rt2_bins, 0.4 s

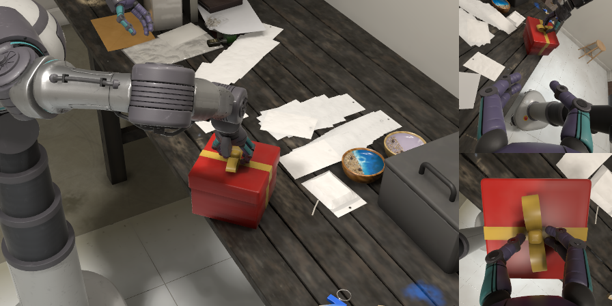R 360 -223 115, 25 24 -94, 74 -67 2, 23, tips 0 -18 97, 8 17 97, -8 16 97. L 308 96 235, 14 -80 -59, -85 -40 34, 34, tips 0 23 96, 8 -22 97, -8 -22 97. Camera -93 -1057 915, 36 68 -64, 89 -47 0

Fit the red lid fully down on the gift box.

0 126 127 133 128 128 128 168 128 128 128 128 128 128 128 128 128 128 128 128 128 128 128 151 128 128 128 128 128 128 128 128 128
